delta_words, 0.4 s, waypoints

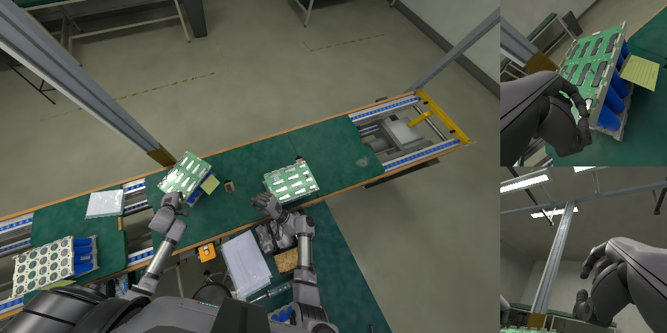R 1 723 122, -90 24 37, -8 -92 39, 7, tips 16 31 108, 22 62 109, 5 43 74, -11 40 66, -27 38 59. L -356 872 141, -1 100 0, 26 0 -97, 0, tips 15 -38 108, 21 -53 109, 5 -45 63, -12 -43 56, -28 -40 51. Base. Camera 1829, 0 93 36, 100 0 0

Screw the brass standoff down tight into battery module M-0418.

R right 0 open 1t500501501i500500499m500500499r500500500l500500500 L right 1 away 3 cw 46 tipright 1t502493497i499505497m500500500r500500501l500500500 B500500500
